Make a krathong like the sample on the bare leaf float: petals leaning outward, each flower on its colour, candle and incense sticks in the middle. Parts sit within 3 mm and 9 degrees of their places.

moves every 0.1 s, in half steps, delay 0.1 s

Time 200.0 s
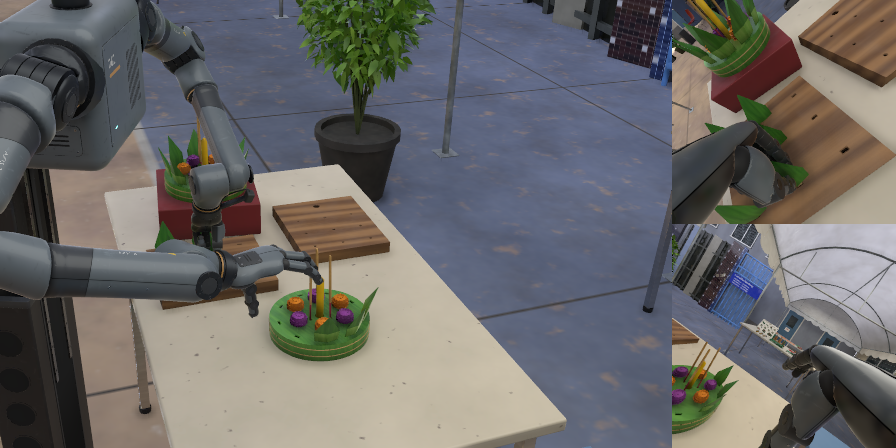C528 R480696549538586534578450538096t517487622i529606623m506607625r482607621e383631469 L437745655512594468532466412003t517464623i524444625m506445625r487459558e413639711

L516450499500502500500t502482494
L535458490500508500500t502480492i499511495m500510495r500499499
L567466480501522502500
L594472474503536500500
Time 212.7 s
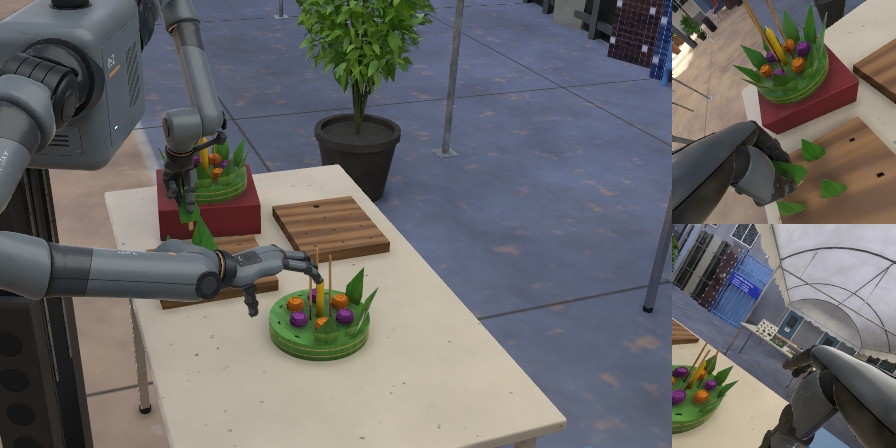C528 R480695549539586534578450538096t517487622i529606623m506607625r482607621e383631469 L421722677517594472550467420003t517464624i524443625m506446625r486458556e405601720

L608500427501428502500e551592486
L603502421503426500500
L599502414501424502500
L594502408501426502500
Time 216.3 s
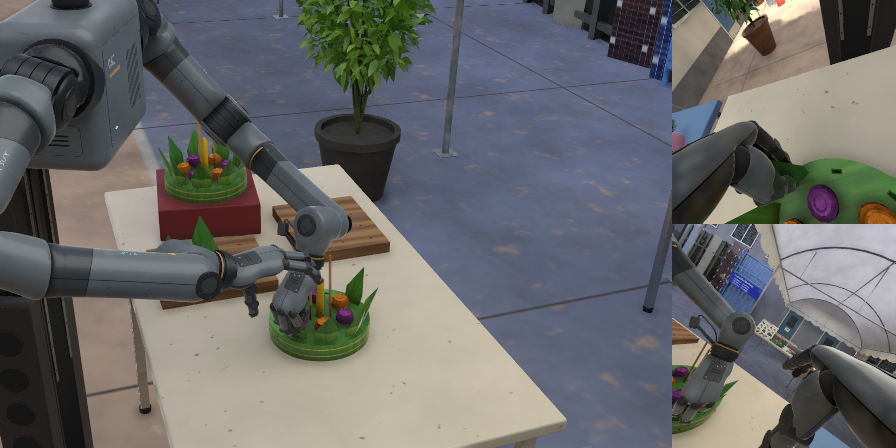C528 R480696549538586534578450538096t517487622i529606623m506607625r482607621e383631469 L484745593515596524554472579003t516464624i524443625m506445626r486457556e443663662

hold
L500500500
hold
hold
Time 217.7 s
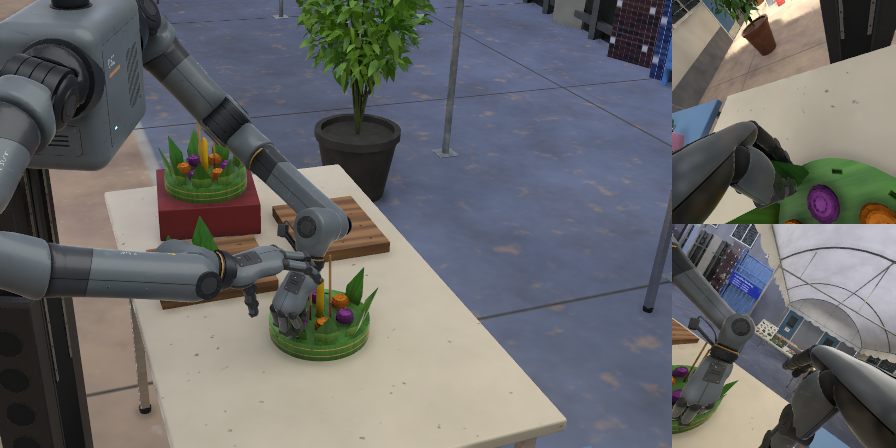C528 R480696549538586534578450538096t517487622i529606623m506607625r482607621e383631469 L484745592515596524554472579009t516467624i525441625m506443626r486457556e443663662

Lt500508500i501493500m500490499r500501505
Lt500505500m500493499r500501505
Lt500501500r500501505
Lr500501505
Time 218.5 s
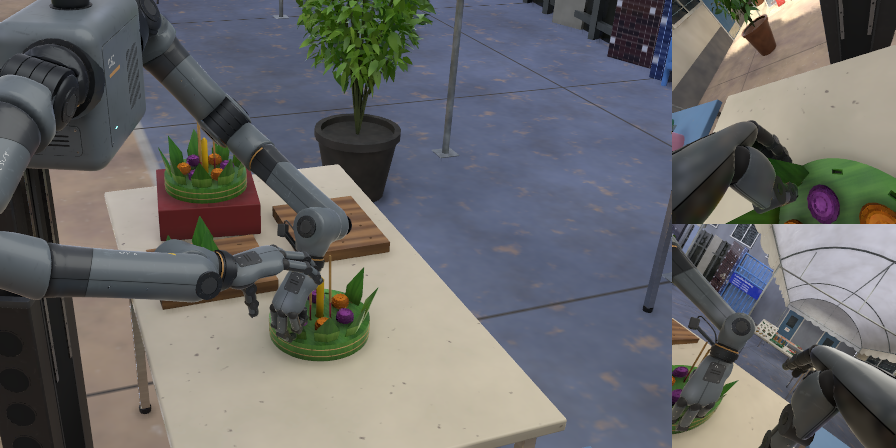C528 R480696549538586534578450538096t517487622i529606623m506607625r482607621e383631469 L484743592515596524554472579022t516472624i525434625m506434625r487460566e443662662

L490440485
L489426484
L489434495500502500500
L488452514500504500500t500502500i500498500m500498500
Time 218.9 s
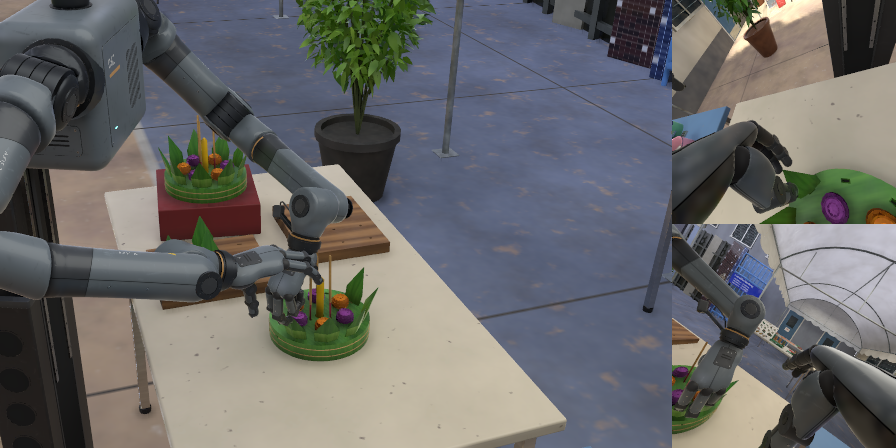C528 R480696549538586534578450538096t517487622i529606623m506607625r482607621e383631469 L482730590516596523555472579022t516472624i525434625m506434625r487460567e445660666

L483468549500512500500
L476480580500526500500m500499500
L466488602502546499500
L457492613502562499500
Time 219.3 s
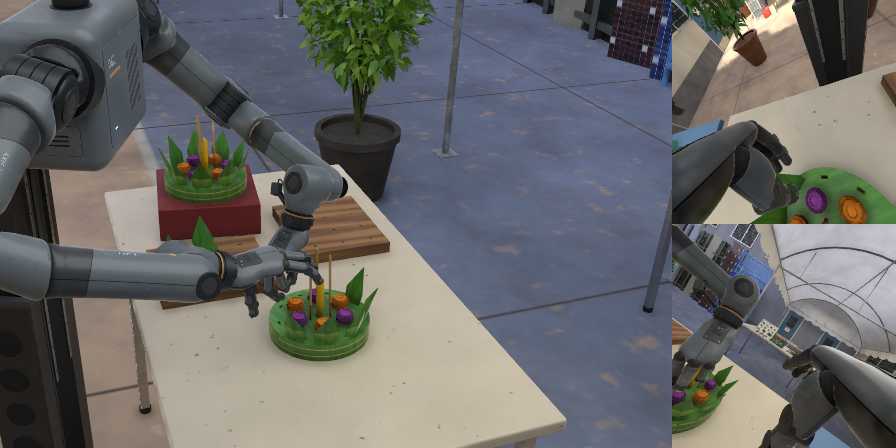C528 R480696549538586534578450538096t517487622i529606623m506607625r482607621e383631469 L477724605521596520569471566026t516474624i525432625m506432625r487460567e441656680

L447498613502572499500
L440502610502576499500
L435504606503578498500
L433504603502578499500
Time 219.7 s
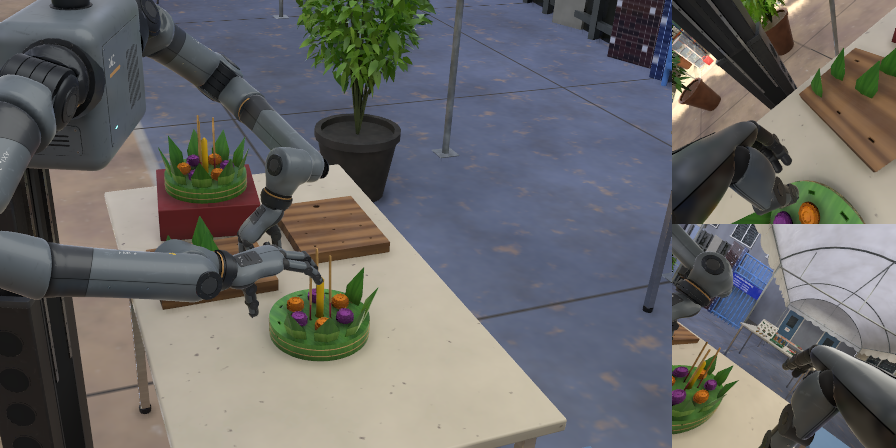C528 R480696549538586534578450538096t517487622i529606623m506607625r482607621e383631469 L465724628531595506593468520026t516474624i525432625m506432625r487460567e434646697

L426508600502578499500
L420508595502578499500
L414508590502578499500
L410508585499578498500
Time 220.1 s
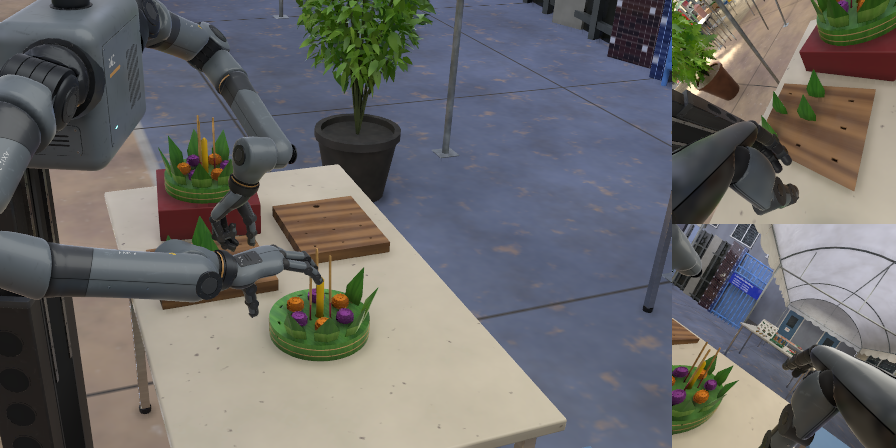C528 R480696549538586534578450538096t517487622i529606623m506607625r482607621e383631469 L448726648531594488588467466026t516474624i525432625m506432625r487460567e424632711

L407508577499578498500
L403508570500576500500
L398508564500574500500
L398508557499566498500
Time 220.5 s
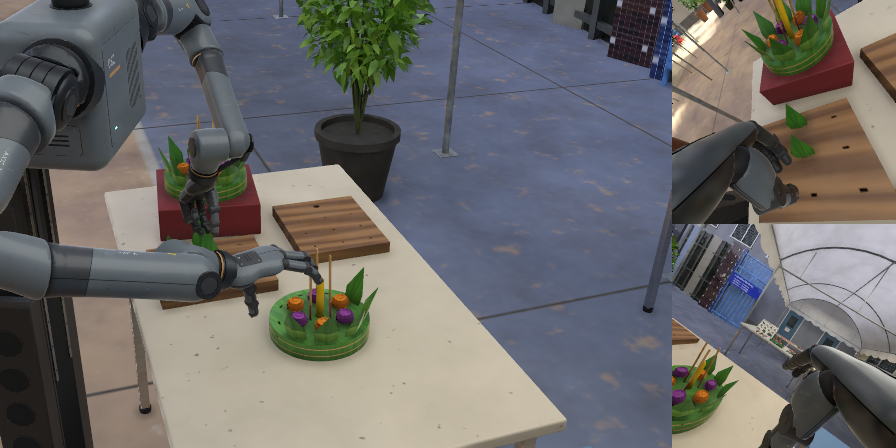C528 R480695549538586534578450538096t517487622i529606623m506607625r482607621e383631469 L430727662522594474560466428026t516474624i525432625m506432625r487460567e416621717

L402506544500548500500
L414504533500530500500
L438504519500514500500
L462502509501504502500
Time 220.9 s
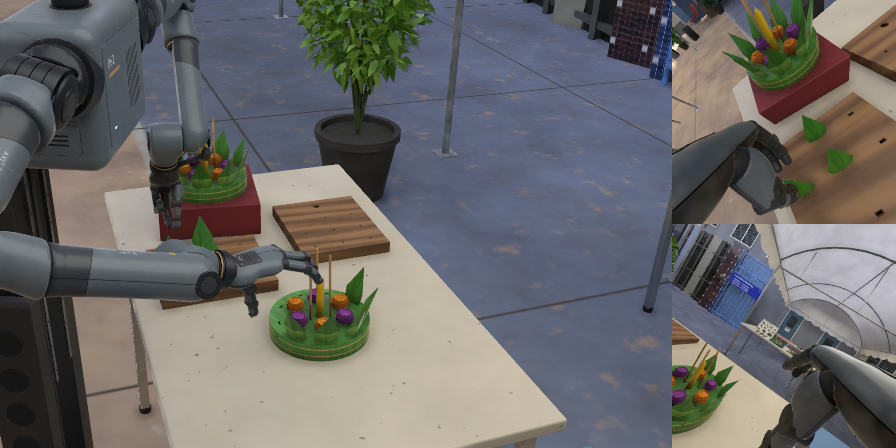C528 R480695549539586534578450538096t517487622i529606623m506607625r482607621e383631469 L409729671513594467533465412026t516474624i525432625m506432625r487460567e407610720

L483502504
L497500502500500500500
hold
hold
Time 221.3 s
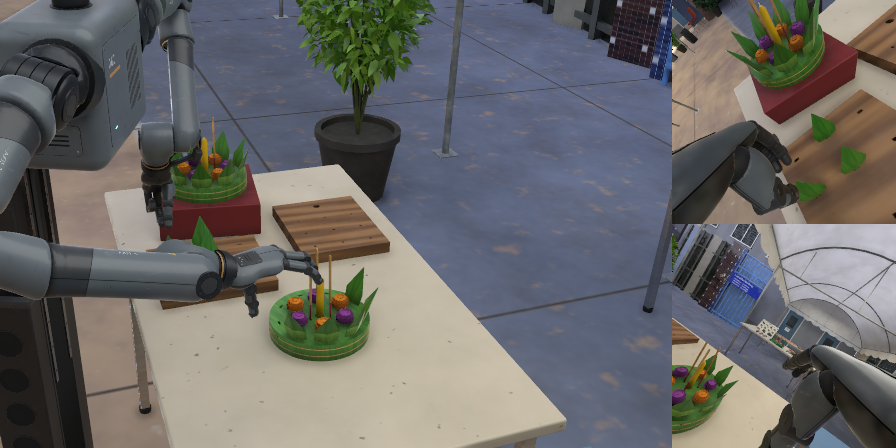C528 R480696549538586534578450538096t517487622i529606623m506607625r482607621e383631469 L407729671512594467532465412026t516474624i525432625m506432625r487460567e406610720

L502510496
L503522491501500502500
L505540487
L509556481503500500500
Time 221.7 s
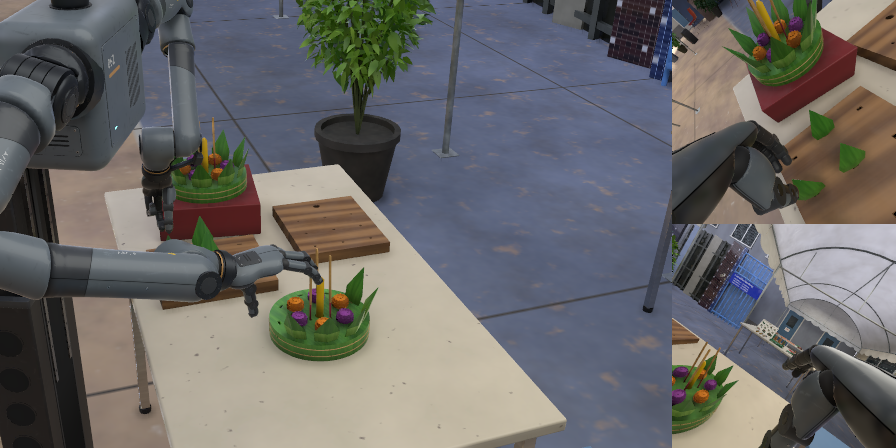C528 R480695549539586534578450538096t517487622i529606623m506607625r482607621e383631469 L407734670512594468533466412026t516474624i525432625m506432625r487460567e407616719

L508562477
L507560478
L504546485
L503528491
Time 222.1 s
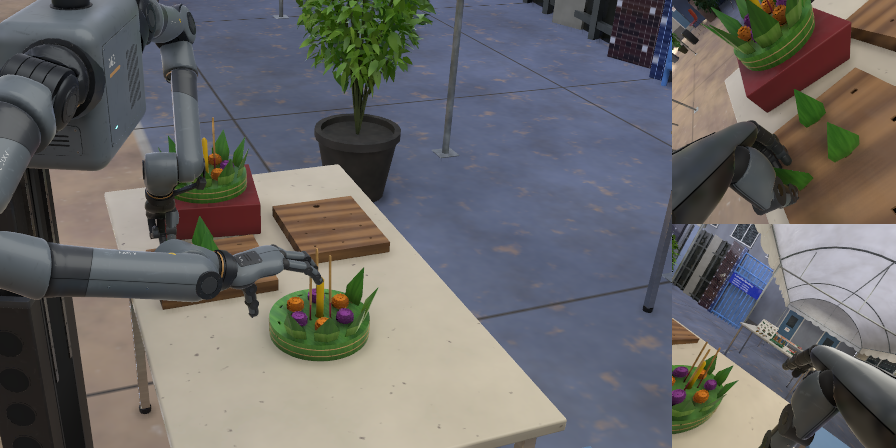C528 R480695549538586534578450538096t517487622i529606623m506607625r482607621e383631469 L409745666512594469533467412026t516474624i525432625m506432625r487460567e408627716

L501512494
L500504497
hold
Lt501495500i500504500m500503500
Lt501493500i499506500m500505500
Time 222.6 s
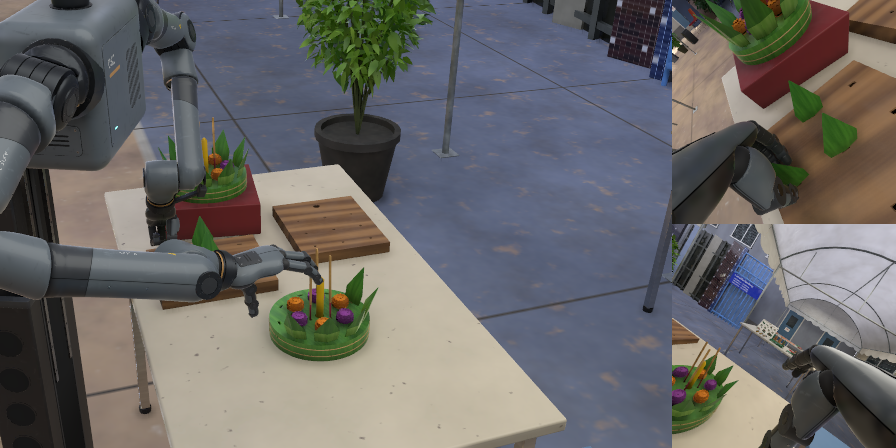C528 R480696549538586534578450538096t517487622i529606623m506607625r482607621e383631469 L409748665512594469533467412026t516474624i525432625m506432625r487460567e408631715

Lm500505500
Lt500494500i499506500m500505500
Lt500495500i499506500m500505500
Lt500495500i499506500m500505500
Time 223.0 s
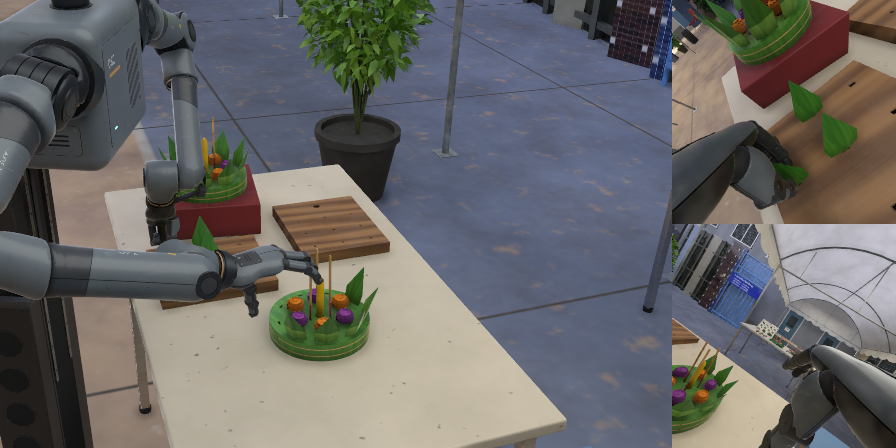C528 R480695549538586534578450538096t517487622i529606623m506607625r482607621e383631469 L409748665512594469533467412012t517467624i525439625m506438625r487460567e408631715

Lt500500499i499507500m500505500
Li499507500m500505500
Lt500500499i500501499m500506500
Li500501499m500503500
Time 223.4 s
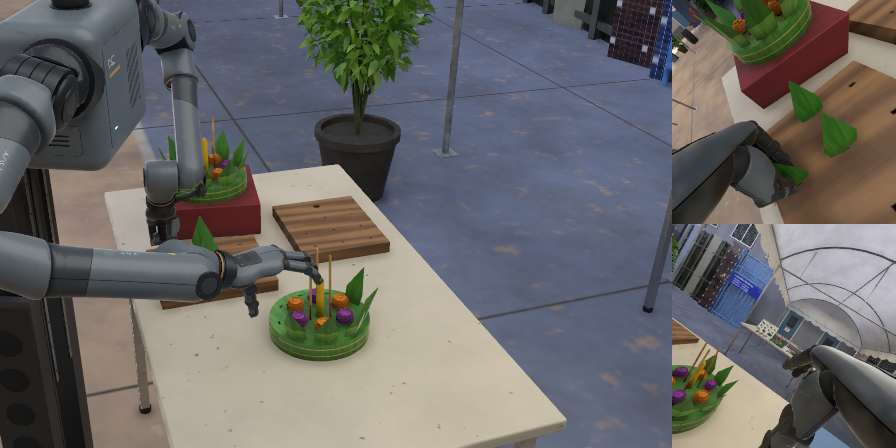C528 R480696549538586534578450538096t517487622i529606623m506607625r482607621e383631469 L409748665512594469533467412007t517468624i524445626m506444625r487460567e408631715

Lt501489497i499506497m500502498r500500499
Lt502482494i499511496m500504496r500500497
L500500500m500505497
Lt502484495i499510497m500506497r500500497
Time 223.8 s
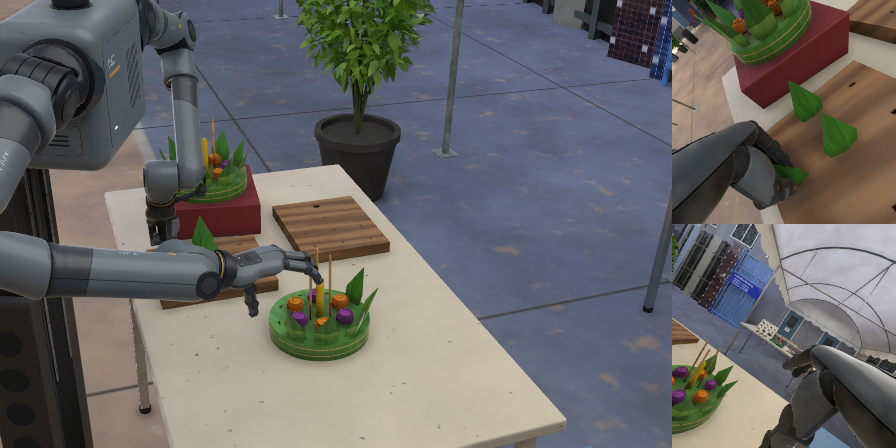C528 R480695549538586534578450538096t517487622i529606623m506607625r482607621e383631469 L409748665512594469533467412004t517466623i524446625m506445624r487460565e408631715

Lr500500497
Lr500500497
Lt502484495r500500497
L500498500t502483495i499511496m500507497r500500497
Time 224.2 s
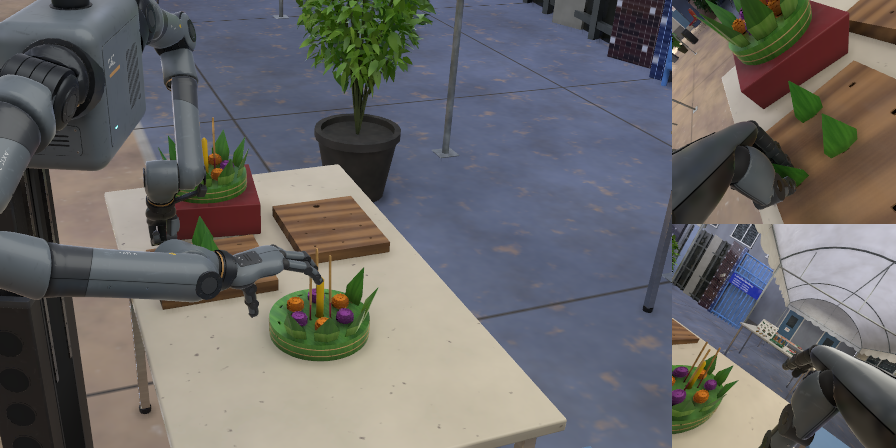C528 R480695549538586534578450538096t517487622i529606623m506607625r482607621e383631469 L409748665512594469533467412004t517466623i524446625m506445624r487460561e408631715

L500488500
L498474501t502482494m500507496r500499498
L498460501r500499498
L502454503m500508496
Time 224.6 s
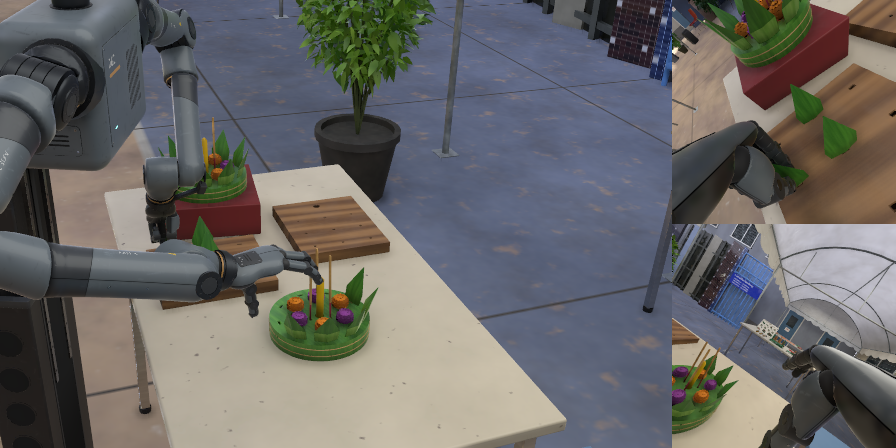C528 R480696549538586534578450538096t517487622i529606623m506607625r482607621e383631469 L409744665512594469533467412004t516466624i524446625m506445624r487459558e408627716

L516460499t503481493r500499499
L536468492
L566478483r500499499
L592482477
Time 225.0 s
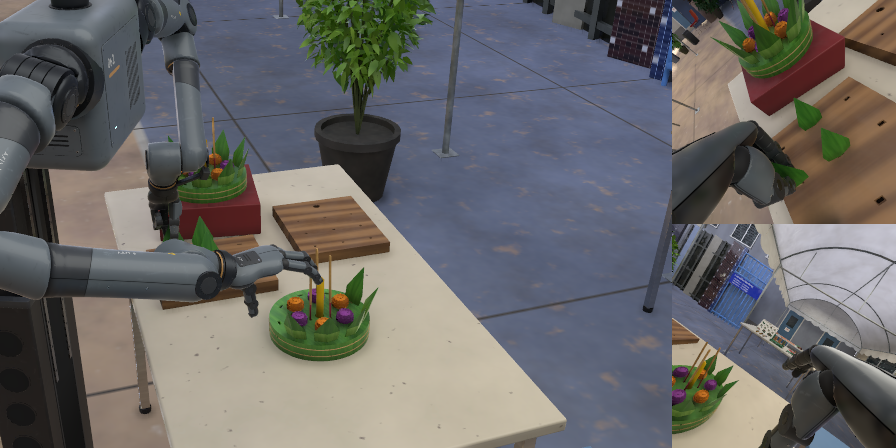C528 R480695549539586534578450538096t517487622i529606623m506607625r482607621e383631469 L414736664512594469533467412003t516465623i524446626m506445624r487458557e410623717

L610486472500502500500
L615488469500508500500i499512495r500499500
L616490468500516500500
L618490469502524499500t504480493i499513495
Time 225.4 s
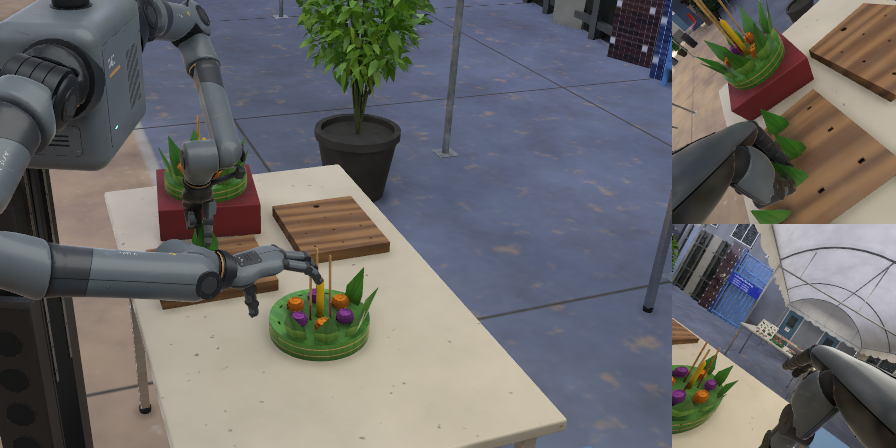C528 R480695549538586534578450538096t517487622i529606623m506607625r482607621e383631469 L438733658510594468529467410003t516465623i524446625m506445624r486457556e420627714

L618492469502528499500
L618494469502528499500
L618494469503528498500
L618494469503528498500
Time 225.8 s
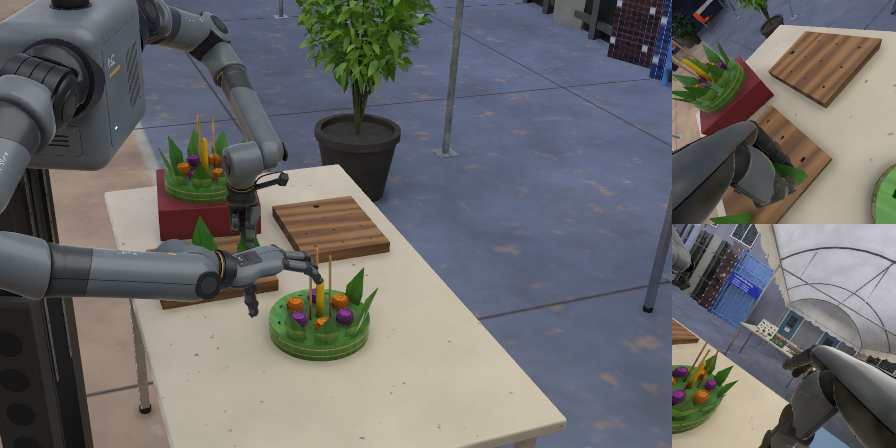C528 R480695549539586534578450538096t517487622i529606623m506607625r482607621e383631469 L460731652504595468513468406003t517465624i524446626m506445624r486457556e429631709

L618498469502528499500
L615500469502528499500
L610502469503524498500
L598506473503520498500
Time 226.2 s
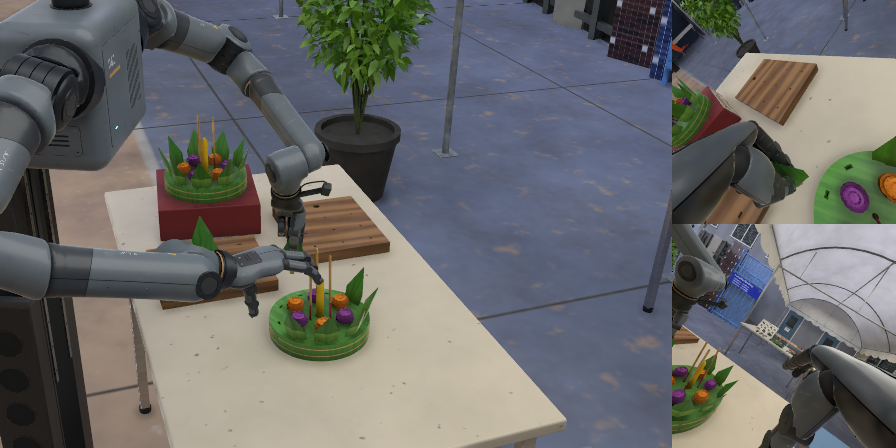C528 R480695549539586534578450538096t517487622i529606623m506607625r482607621e383631469 L485731645498595470493470405003t517465624i524446626m506445624r486457556e442635699

L572512481500512497500
L545518488
L521524495
L504526499
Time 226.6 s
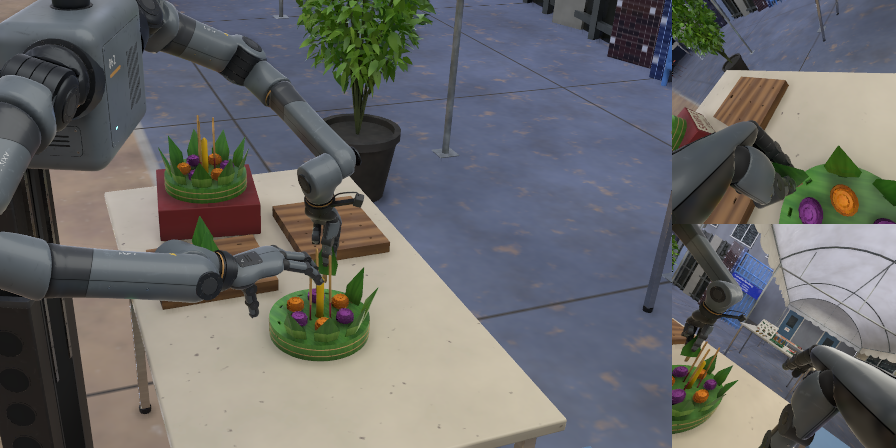C528 R480696549538586534578450538096t517487622i529606623m506607625r482607621e383631469 L502734640496596471483471406003t517465624i524446626m506445624r486457556e450639689

L498518501
L498506501500500500500t504479492m500509495
hold
hold
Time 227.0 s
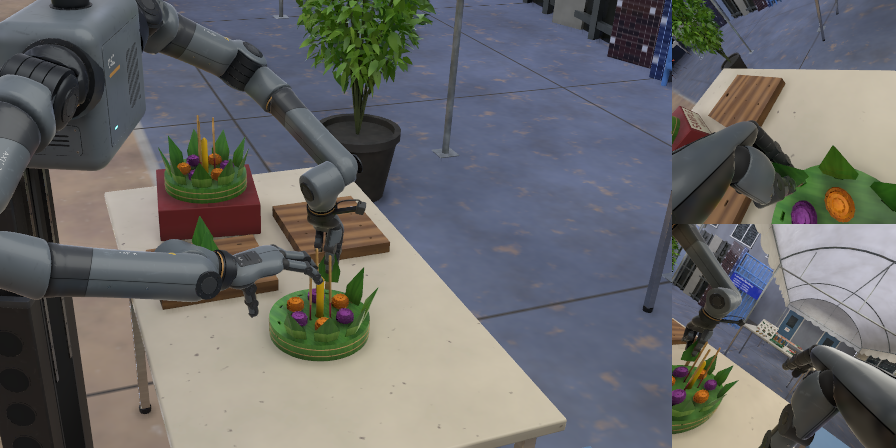C528 R480695549538586534578450538096t517487622i529606623m506607625r482607621e383631469 L502737640496596471483471406003t517465624i524446626m506445624r486457556e450640688

L500500500
L499504498502496499500
L499508498503492498500
L499510498504492499500
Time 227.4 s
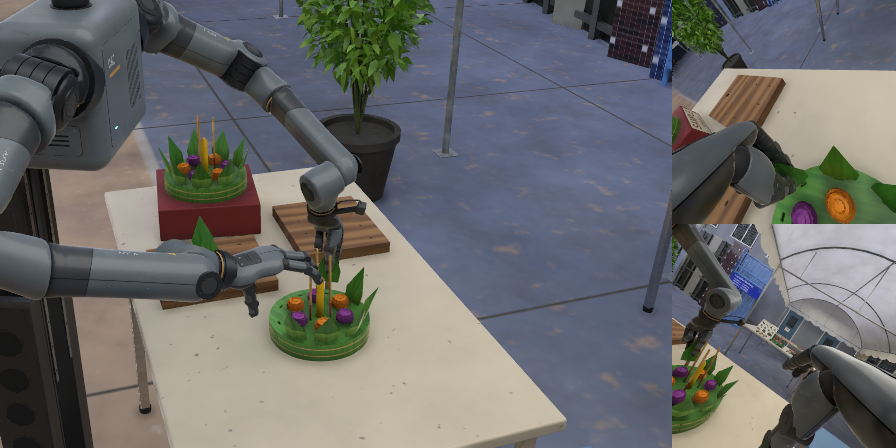C528 R480695549538586534578450538096t517487622i529606623m506607625r482607621e383631469 L502737640497596472485471405003t517465623i524446626m506445624r486457556e450641687

L499510498503494500500
L499510498
L500512500
L500510500
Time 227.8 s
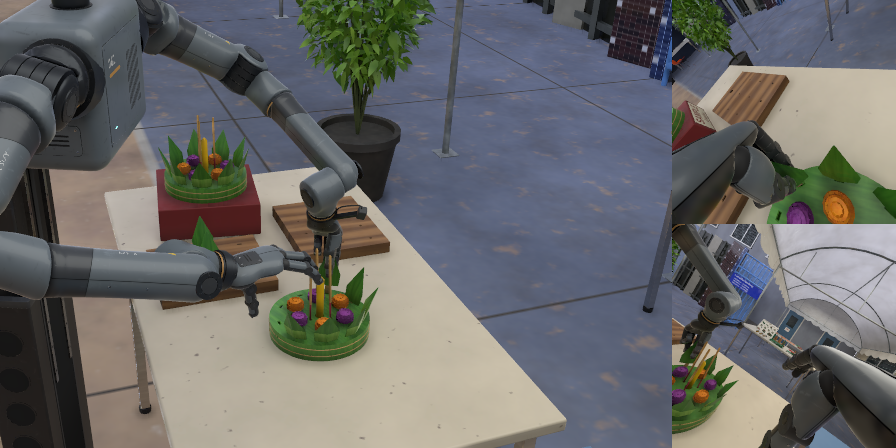C528 R480696549538586534578450538096t517487622i529606623m506607625r482607621e383631469 L502740640498596473488473404003t517465623i524446626m506445624r486457556e450642686

L500510500
L500510500
L500510500
L500510500
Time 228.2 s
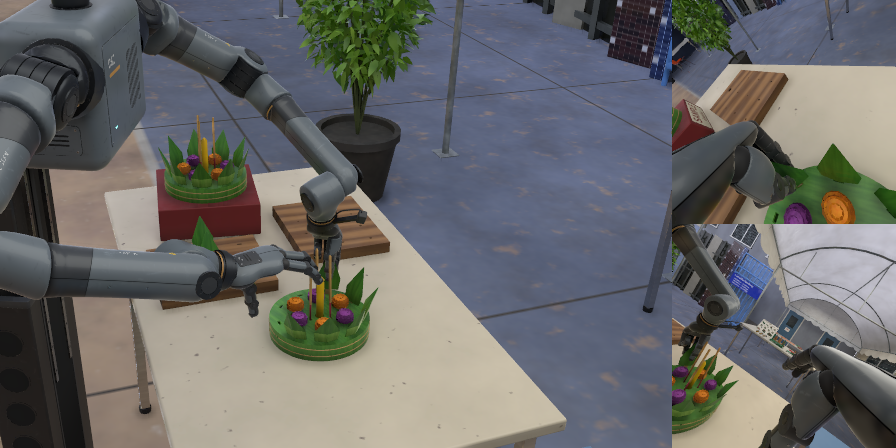C528 R480696549538586534578450538096t517487622i529606623m506607625r482607621e383631469 L502742640498596473488473404003t517465623i524446626m506445624r486457556e450643685

L498510501
L500510503
L500510503
L500506500
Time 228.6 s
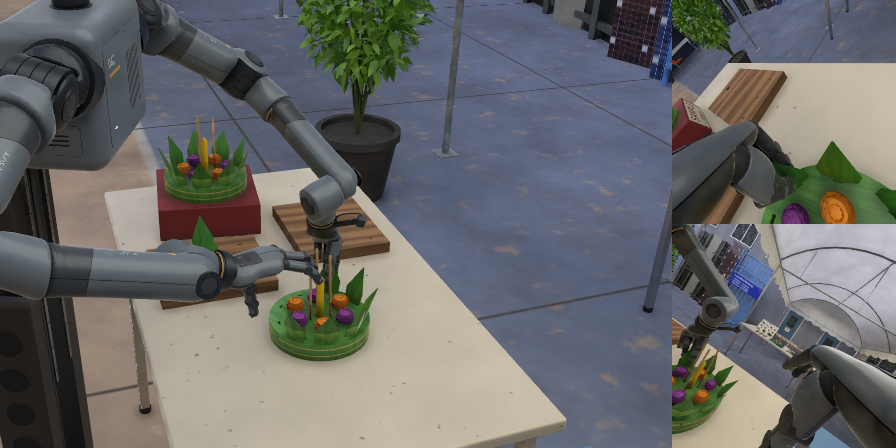C528 R480695549538586534578450538096t517487622i529606623m506607625r482607621e383631469 L502744640498596473488473404003t517465623i524446626m506445624r486457556e450644684

hold
hold
Lt503484495i499510496m500506497
Lt501495499i500504499m500502499
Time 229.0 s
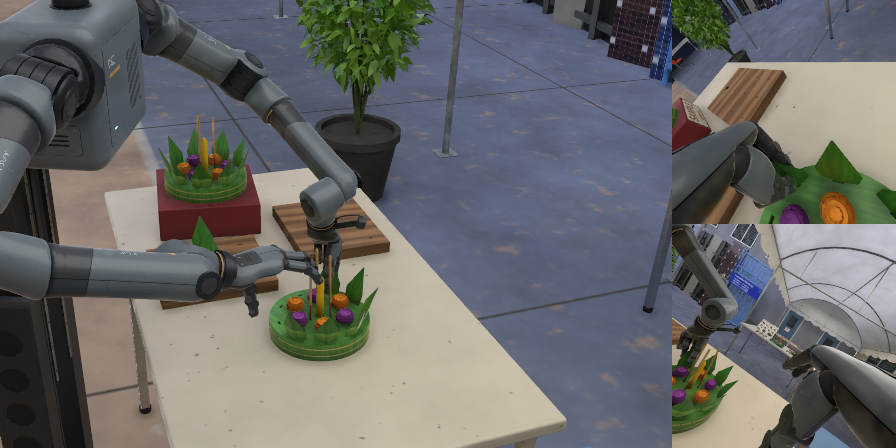C528 R480696549538586534578450538096t517487622i529606623m506607625r482607621e383631469 L502745640498596473488473404003t517465624i524446626m506445624r486457556e450644684

Lt500501500i500499500m500499500
Lt500501500i500499500m500499500
Lt500501500i500498500m500498500
Lt500502500i500498500m500498500
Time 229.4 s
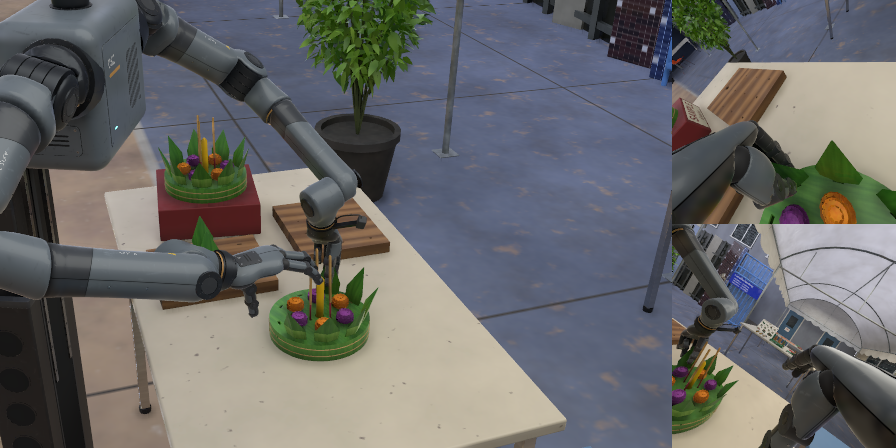C528 R480696549538586534578450538096t517487622i529606623m506607625r482607621e383631469 L502745640498596473488473404007t516468624i524444626m506443625r486457556e450644684

Lt500505500i501493500m500494500r500501502
Lt500508499i501488499m500492500r500501505
Lt500505500i501491499m500493500r500501505
Lt500501500r500501505
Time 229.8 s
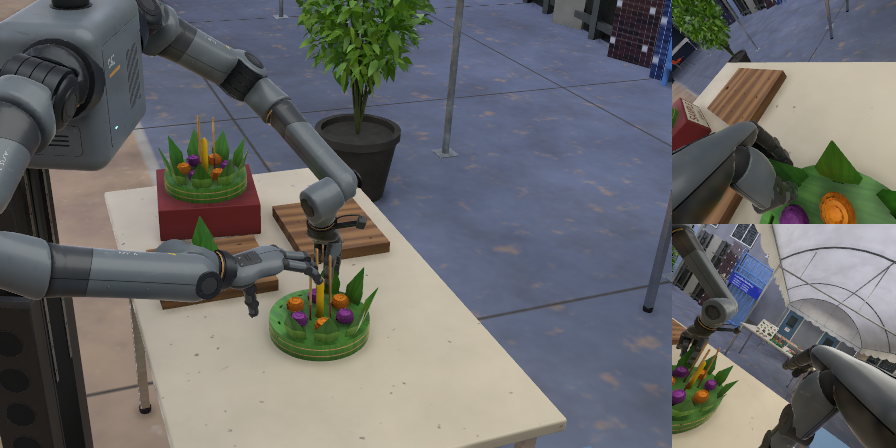C528 R480696549538586534578450538096t517487622i529606623m506607625r482607621e383631469 L502745640498596473488473404020t516473623i525436625m506437624r487458560e450644684

Lr500501505
Lr500501504
L500498500r500501503
L501488504
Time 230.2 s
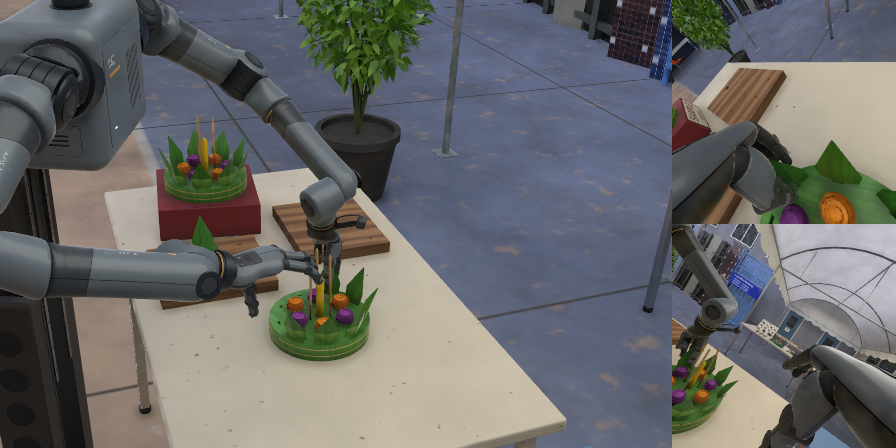C528 R480696549538586534578450538096t517487622i529606623m506607625r482607621e383631469 L502745640498596473488473404023t517473624i525433625m506434625r487459566e450644684

L501472509i500501500
L501448516
L499432520
L497436519
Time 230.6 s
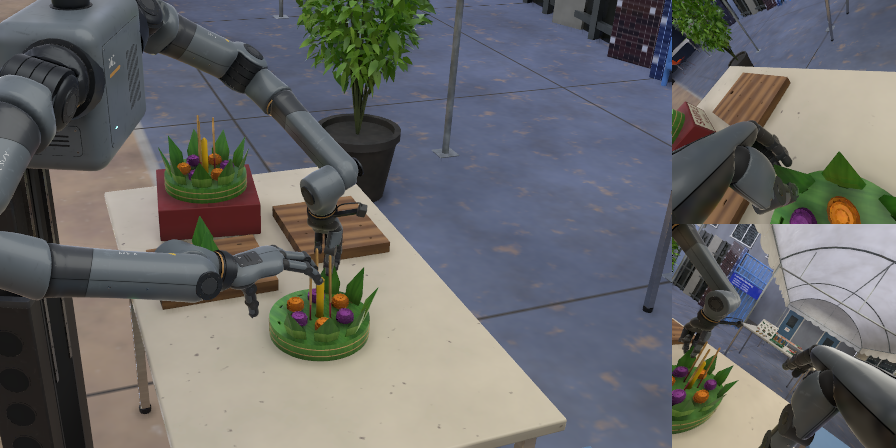C528 R480696549538586534578450538096t517487622i529606623m506607625r482607621e383631469 L503734643498596473488473404022t517473624i525434625m506434625r487460566e450638690

L488452514t500502500i500498500m500498500
L462470512500498500500
L432484511500494500500m500498500
L402492513498488501500
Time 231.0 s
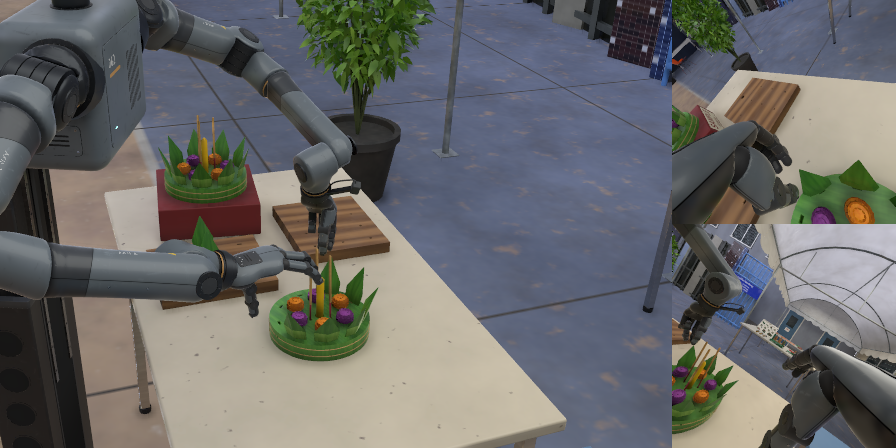C528 R480696549538586534578450538096t517487622i529606623m506607625r482607621e383631469 L495727646499596473490473404026t516475624i525432625m506432625r487460566e446633697

L385496514497482502500
L378500514497478502500
L377502513497478502500
L378504510496478501500
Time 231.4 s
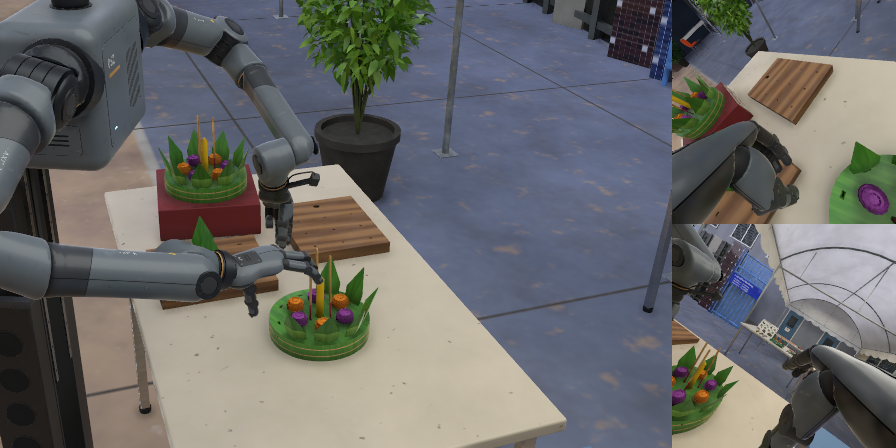C528 R480695549538586534578450538096t517487622i529606623m506607625r482607621e383631469 L469727649503596471504471404026t516475624i525432625m506432625r487460566e435631706

L378504510496476501500
L376504511497476502500
L376504511498478501500
L378506510497478500500
